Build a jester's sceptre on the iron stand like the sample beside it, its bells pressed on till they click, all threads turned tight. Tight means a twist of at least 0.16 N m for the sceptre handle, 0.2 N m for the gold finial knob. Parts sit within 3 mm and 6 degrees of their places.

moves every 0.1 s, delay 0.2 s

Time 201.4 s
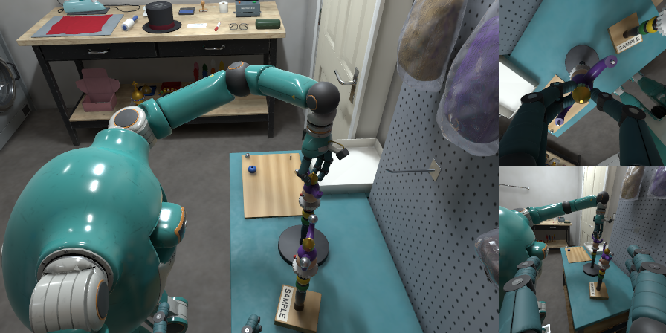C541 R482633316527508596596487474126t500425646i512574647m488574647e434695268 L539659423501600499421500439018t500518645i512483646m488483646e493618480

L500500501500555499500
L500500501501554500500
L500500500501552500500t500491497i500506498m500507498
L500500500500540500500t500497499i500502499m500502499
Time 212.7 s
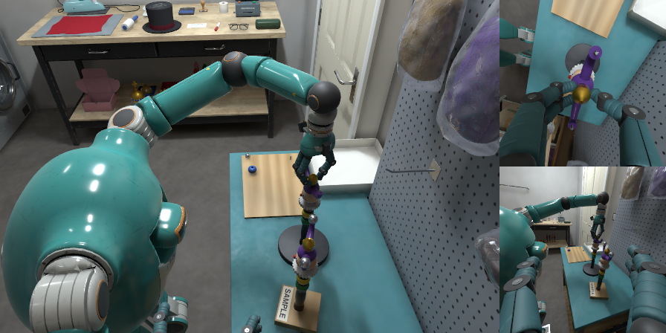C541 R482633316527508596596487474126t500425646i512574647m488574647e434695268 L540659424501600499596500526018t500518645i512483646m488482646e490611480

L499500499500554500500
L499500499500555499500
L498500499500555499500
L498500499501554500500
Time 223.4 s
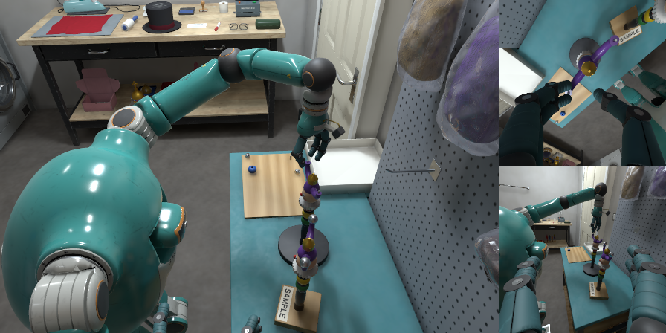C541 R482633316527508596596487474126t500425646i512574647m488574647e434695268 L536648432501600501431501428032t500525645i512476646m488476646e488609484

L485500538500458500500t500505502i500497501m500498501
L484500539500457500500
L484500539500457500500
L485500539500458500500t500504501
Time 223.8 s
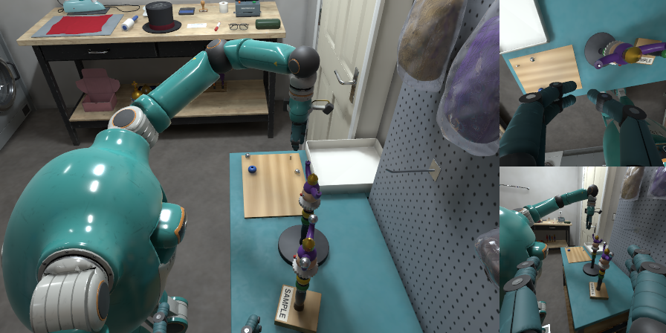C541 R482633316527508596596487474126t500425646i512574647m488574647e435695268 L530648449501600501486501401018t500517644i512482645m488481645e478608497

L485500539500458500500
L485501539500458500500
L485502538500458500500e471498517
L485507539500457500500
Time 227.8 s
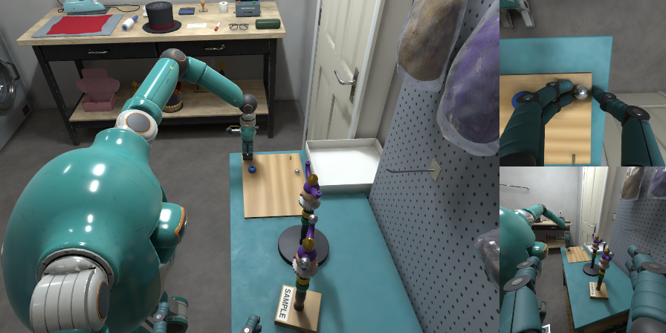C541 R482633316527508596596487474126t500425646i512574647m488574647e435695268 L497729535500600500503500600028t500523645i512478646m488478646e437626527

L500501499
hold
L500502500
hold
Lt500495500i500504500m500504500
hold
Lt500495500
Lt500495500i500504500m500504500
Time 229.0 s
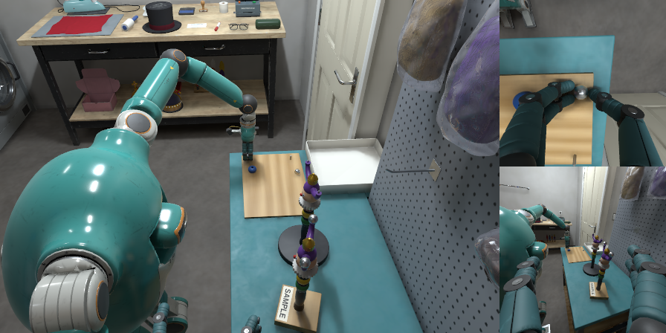C541 R482633316527508596596487474126t500425646i512574647m488574647e435695268 L497729535500600499504501600019t500516645i512480647m488481646e437627527

Lt500501499m500499500
L499502501i500507499m500499500
L499501502i500507499
Li500507499
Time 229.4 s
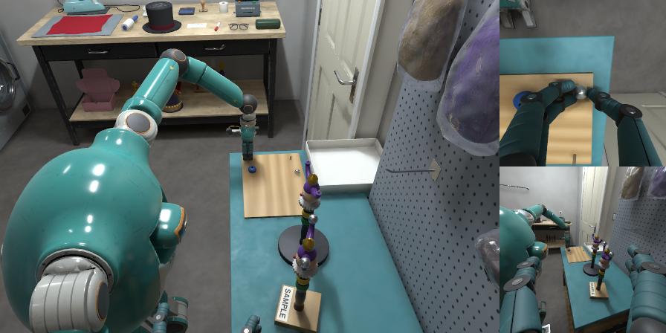C541 R482633316527508596596487474126t500425646i512574647m488574647e435695268 L497729535500600499503501600016t500516645i512481647m488484647e437627527

L500502502t500498500i500502499m500501500
Lt500495499i500504499m500504499
hold
Li500505499
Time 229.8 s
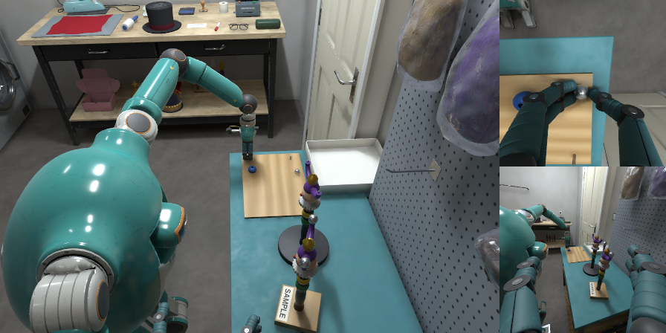C541 R482633316527508596596487474126t500425646i512574647m488574647e435695268 L496729535500600499503501600017t500517645i512483647m488483647e437626527

hold
hold
L500499501
L500495501
L500485500
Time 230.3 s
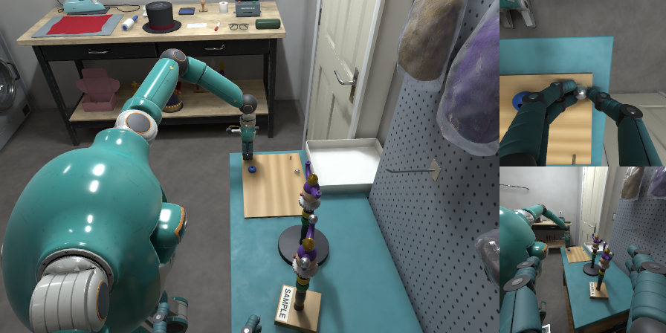C541 R482633316527508596596487474126t500425646i512574647m488574647e435695268 L496729535500600499503501600014t500515645i512483647m488485646e437626527

L501473498
L502461494500501500500
L505453487500503500500
L509449477500504500500
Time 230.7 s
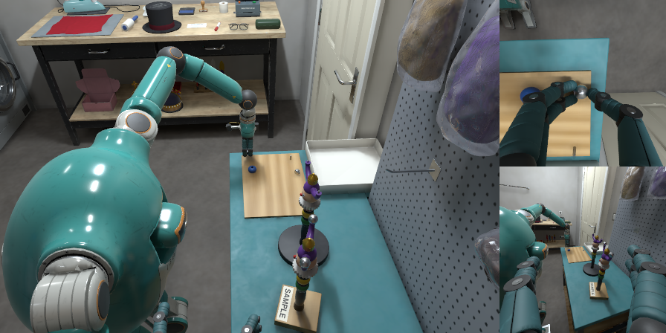C541 R482633316527508596596487474126t500425646i512574647m488574647e435695268 L497722535500600500503500600014t500515645i512483647m488485646e434624527

L512449467500506500500
L515449459500508500500
L518448453500509500500
L518448451499509501500
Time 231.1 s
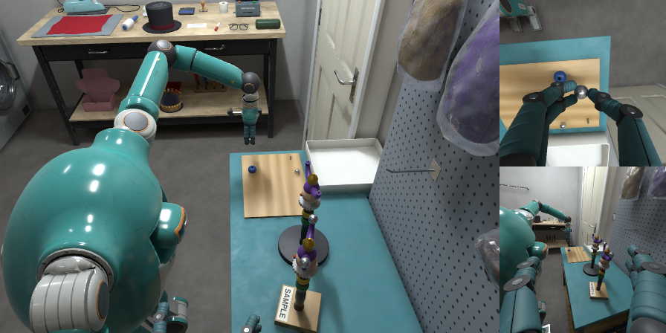C541 R482633316527508596596487474126t500425646i512574647m488574647e435695268 L500701525500600500510500600014t500515645i512483647m488485646e429619526

L518448450499509501500
L519448450499509500500
L519448450500509500500e535491489
L518448450500509501500e537488486
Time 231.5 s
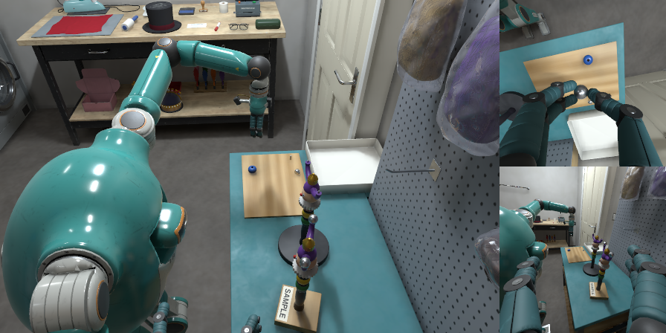C541 R482633316527508596596487474126t500425646i512574647m488574647e435695268 L507678505500600500523500597014t500515645i512483647m488485646e435617525

L518449450500509500500e540487482
L518455451499509500500e541487478
L518460451499509500500e540486475
L518472451500509501500e540488472
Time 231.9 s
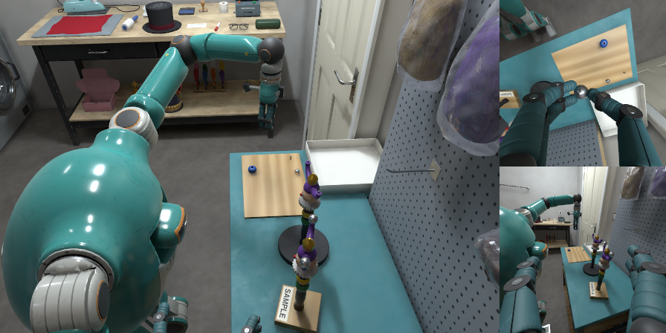C541 R482633316527508596596487474126t500425646i512574647m488574647e435695268 L515655483500600501536499593014t500515645i512483647m488485646e451612519

L518482450500509500500e537489470
L519493450500509500500
L518497451499509500500
L518500451499509500500
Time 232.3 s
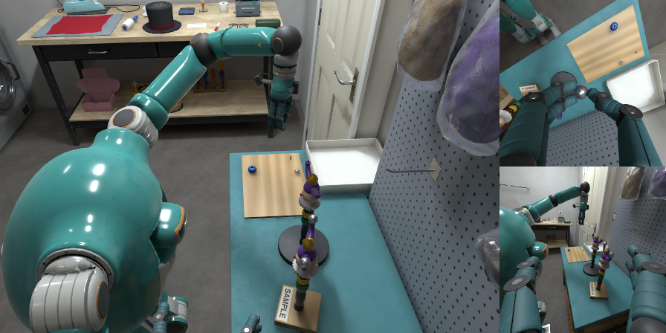C541 R482633316527508596596487474126t500425646i512574647m488574647e435695268 L522642461500600500549500587014t500515645i512483647m488485646e468607507

L518501451500509499500t500495498
L518501450500509499500
L518500451500509500500
L517500452500509500500e519493458
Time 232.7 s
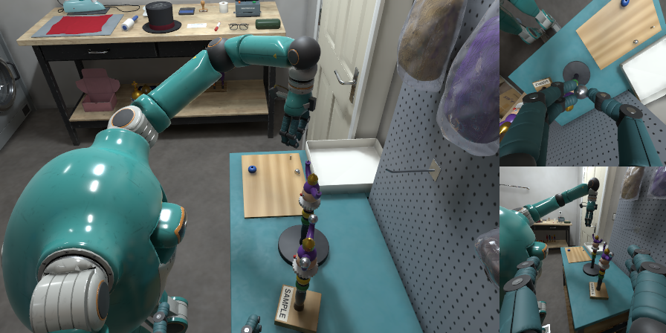C541 R482633316527508596596487474126t500425646i512574647m488574647e435695268 L530641439500600500560500580014t500515645i512483647m488485646e481605492

L516500454499509499500e513487458
L514499460499508499500
L512500467500506499500
L509505478500504500500
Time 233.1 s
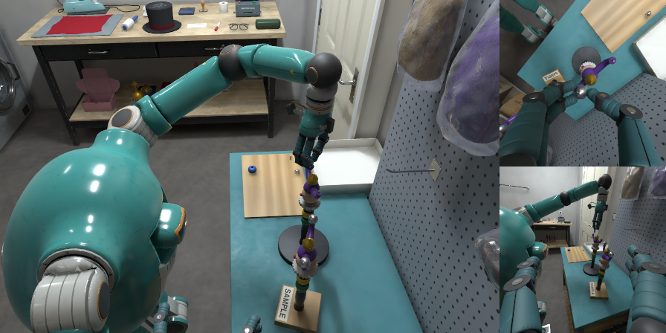C541 R482633316527508596596487474126t500425646i512574647m488574647e435695267 L537641418499600500570500571014t500515645i512483647m488485646e490603473

L505505486
L502506493
L501508498500501499500
L500506500
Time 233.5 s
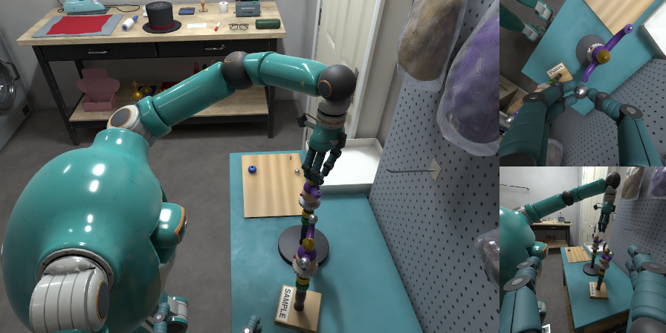C541 R483633316527508596596487474126t500425646i512574647m488574647e434695268 L541642407500600500575500566014t500515645i512483647m488485646e493603462

L500504501
hold
hold
hold
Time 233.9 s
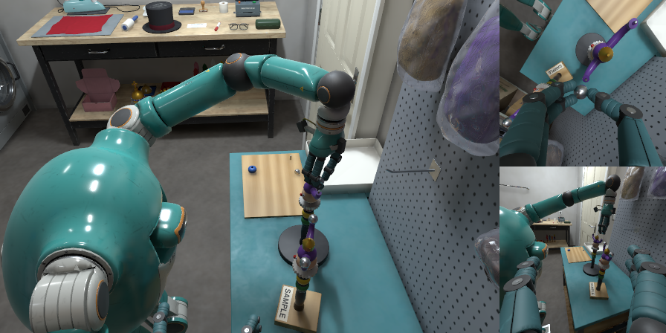C541 R482633316527508596596487474126t500425646i512574647m488574647e434695268 L541645407500600500576500565014t500515645i512483647m488485646e493604462

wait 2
L501503501
L502507502
L502512504
L503514505
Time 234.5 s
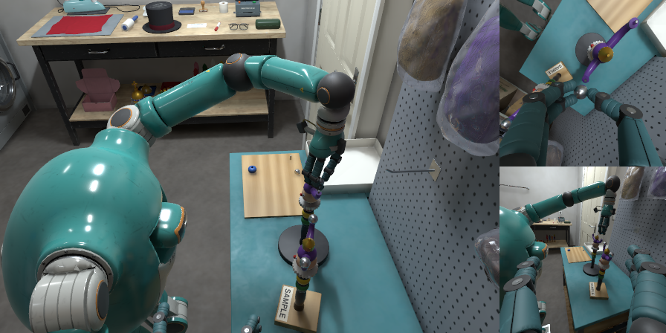C541 R482633316527508596596487474126t500425646i512574647m488574647e434695268 L541646407500600500576500565014t500515645i512483647m488485646e494604463

L502512504
L501507502
hold
L500501500
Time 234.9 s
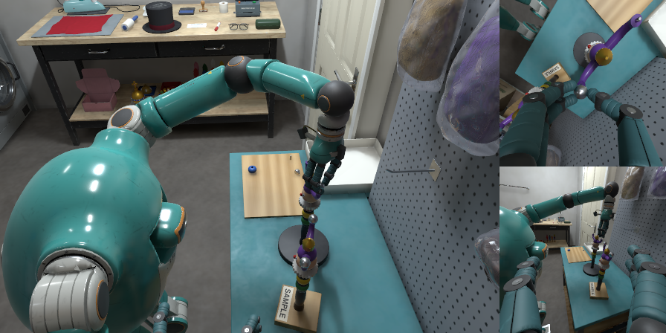C541 R482633316527508596596487474126t500425646i512574647m488574647e434695268 L542651409500600500576500565014t500515645i512483647m488485646e494607465

hold
hold
hold
L500502500
L500504500
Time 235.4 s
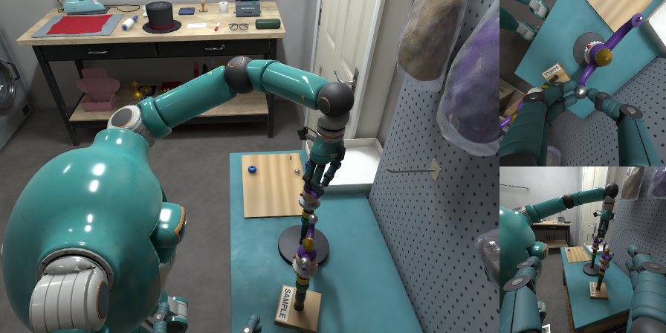C541 R482633316527508596596487474126t500425646i512574647m488574647e434695268 L542652409500600500576500565014t500515645i512483647m488485646e494607465

L500505500
L500505500
L500506500
L500506500
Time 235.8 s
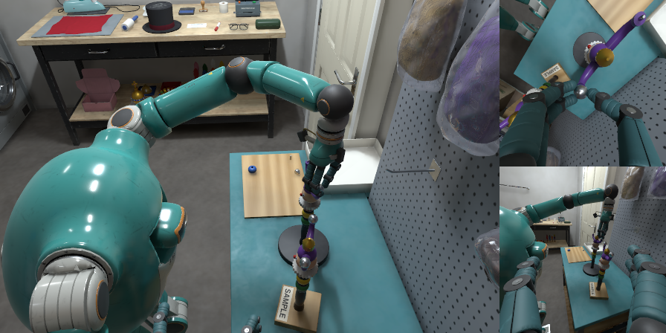C541 R482633316527508596596487474126t500425646i512574647m488574647e434695268 L542653409500600500576500565014t500515645i512483647m488485646e494608465

hold
L500500500
hold
hold
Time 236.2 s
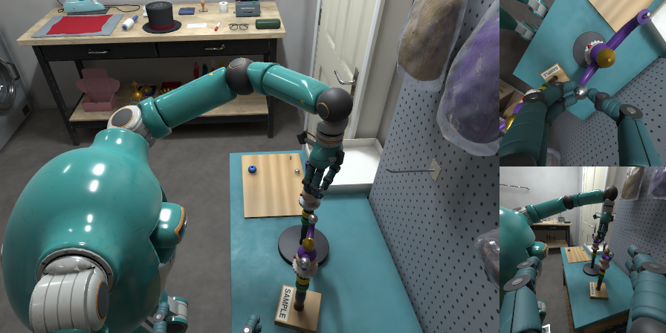C541 R482633316527508596596487474126t500425646i512574647m488574647e434695268 L542655409500600500576500565013t500515645i512483647m488485646e495608466

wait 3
Lt500497499
Lt500499500i500502500m500501500
Lt500501500i500499500m500499500
Lt500502500i500498500m500498500
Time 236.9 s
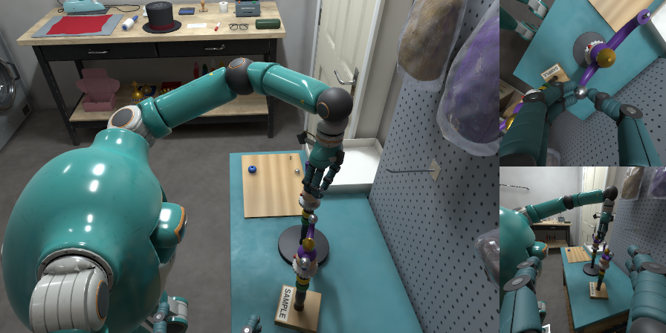C541 R482633316527508596596487474126t500425646i512574647m488574647e434695268 L542655409500600500576500565014t500515645i512483647m488485646e495608466

Lt500503500i500497500m500496500
Li500497500
Lt500502500m500498500
Lt500502500i500500499
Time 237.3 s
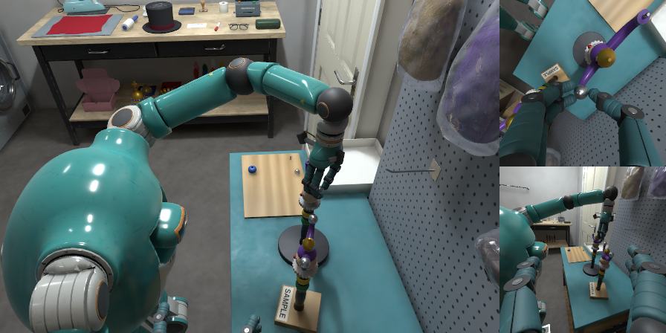C541 R482633316527508596596487474126t500425646i512574647m488574647e434695268 L542655409500600500576500565019t500517645i512481648m488483646e495608466

hold
L500497500i500501499
L500493500t500498500i500503500m500502500
L500494500t500495500i500505500m500504500
Li500505500m500504500
Lt500495500i500506500m500504500
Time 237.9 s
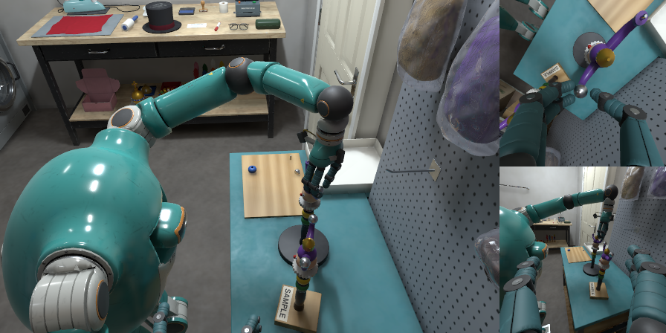C541 R482633316527508596596487474126t500425646i512574647m488574647e434695268 L542653409500600500576500566021t500519645i512481647m488482646e494608465

Lt500495500i500506500m500505500
Li500501500
Lt500499499i500502499m500501500
Lt500497498i500504498m500501499
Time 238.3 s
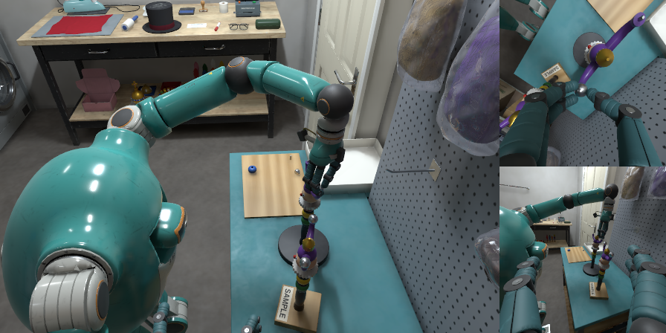C541 R482633316527508596596487474126t500425646i512574647m488574647e434695268 L542653409500600500576500565010t500514646i512486647m488486646e494608465

Lt500496498i500505498m500501499
L500502500t500497498i500504498
L500504500t500496498i500504498
L500506500t500496498i500505498m500502499
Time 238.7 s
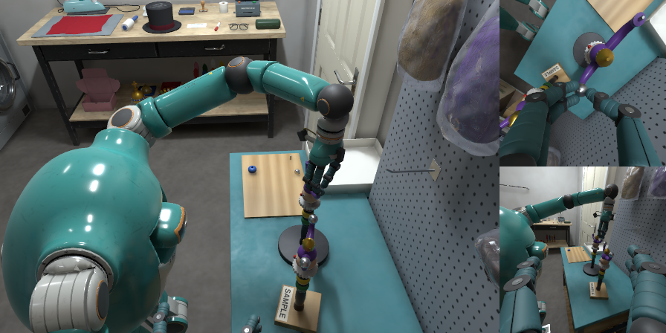C541 R482633316527508596596487474126t500425646i512574647m488574647e434695268 L542653409500600500576500565008t500513645i512486647m488488646e494608465

L501509500t500496499
L501511500500500501500t500497499i500504499m500501500
L501512500
L501512500
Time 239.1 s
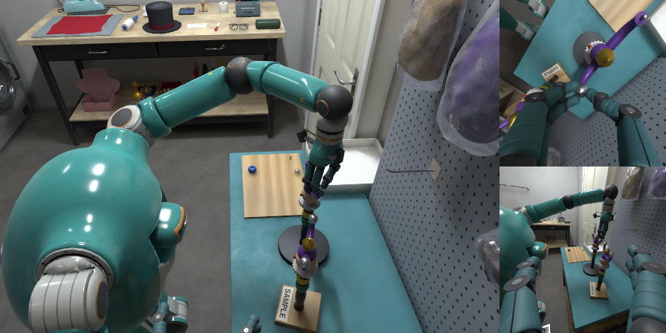C541 R482633316527508596596487474126t500425646i512574647m488574647e434695268 L542653409501600500576500565007t500512644i512487646m488489645e494608466

hold
Lt500496499
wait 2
L501508500
L501505500
L501502500
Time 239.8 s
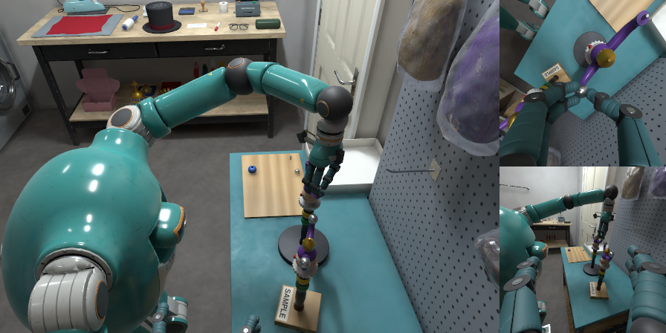C541 R482633316527508596596487474126t500425646i512574647m488574647e434695268 L542654409500600499576500565008t500513644i512487645m488489645e495608466

L501499500
L500498500
L500498500
Li500505499m500502499
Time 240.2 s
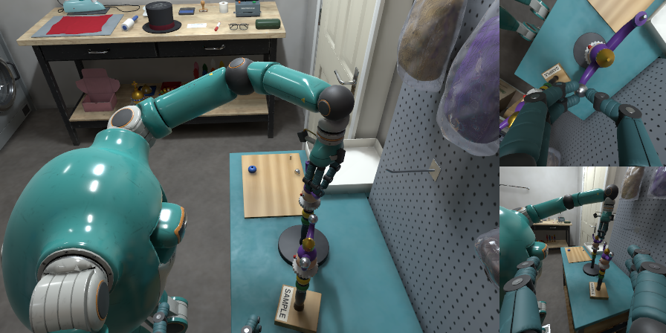C541 R482633316527508596596487474126t500425646i512574647m488574647e434695268 L542653409500600500576500565008t500512644i512486646m488488646e495608465

Lt500496499i500506498
Lt500495499m500503499
Lt500494498i500507497m500504498
hold
Lt500498499i500503499m500502499
Lt500501500i500499500m500499500
Lt500502500i500498500m500498500
Lt500504500i500497500m500496500
Lt500505500i500496500m500495500
Lt500510500i500491500m500491500
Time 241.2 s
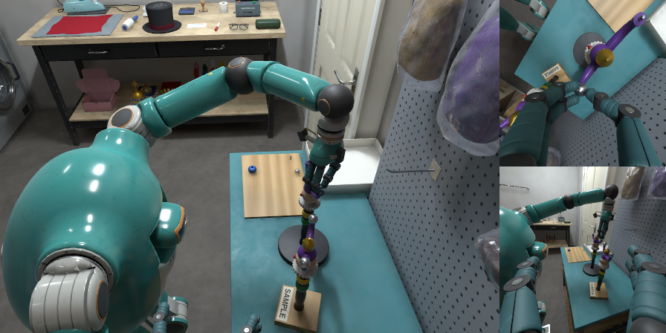C541 R482633316527508596596487474126t500425646i512574647m488574647e435695268 L542653409500600500576500565009t500513645i512485647m488488646e494608465

L500500500i500493500m500492501
Lt500507501
hold
Lm500498500
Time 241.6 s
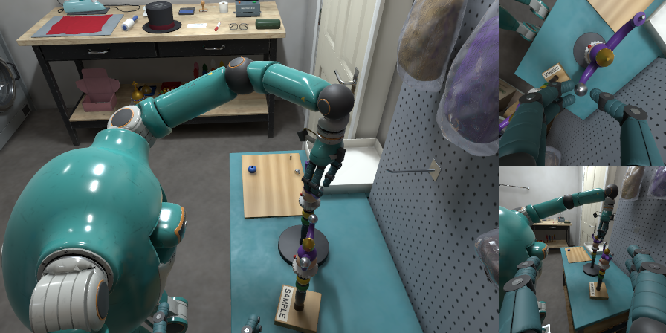C541 R482633316527508596596487474126t500425646i512574647m488574647e434695268 L542653409500600500576500565025t500521645i512479647m488480646e494608465

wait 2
L500498500
L500494500
L500486500
L500479501
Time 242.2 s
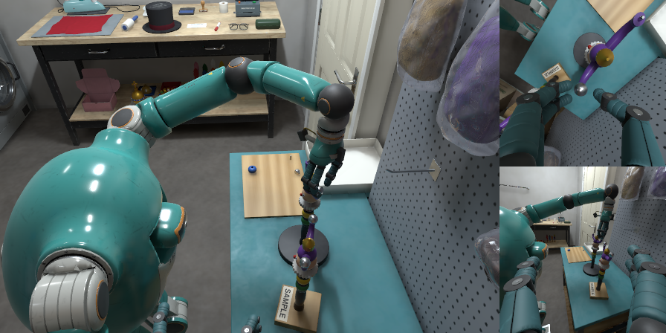C541 R482633316527508596596487474126t500425646i512574647m488574647e434695268 L542652409500600500576500565031t500524646i512477647m488477646e494608465

L501480509500499500500
L502486521500498500500t500499500i500501500m500501500
L504495539500496500500
L505505555500495500500
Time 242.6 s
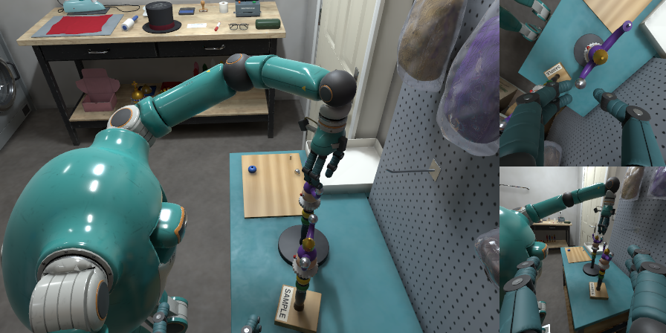C541 R482633316527508596596487474126t500425646i512574647m488574647e434695268 L542645410500600500575500566031t500524646i512477647m488477646e493604464

L506517567500494500500
L507525572500493500500
L506532571500493500500
L505538569500493500500
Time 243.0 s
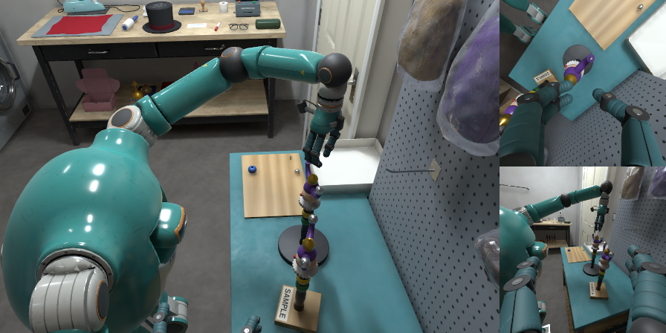C541 R482633316527508596596487474126t500425646i512574647m488574647e434695268 L544647432500600500570500571029t500523646i512478647m488477646e489606479

L503541564501494500500
L502541559501494500500
L501542556501493500500
L501541553500493500500e486515519
